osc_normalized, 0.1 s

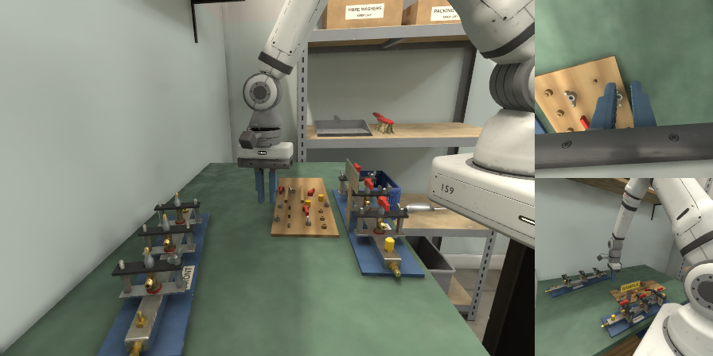R 505 -187 86, 0 1 -100, 87 -50 0, 15. Base. Camera 643 373 320, -23 -92 -31, -97 25 -3

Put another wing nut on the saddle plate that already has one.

[-0.045, -0.040, -0.027, -0.004, 0.006, 0.040, 0.73, 0.000, 0.000, 0.000]
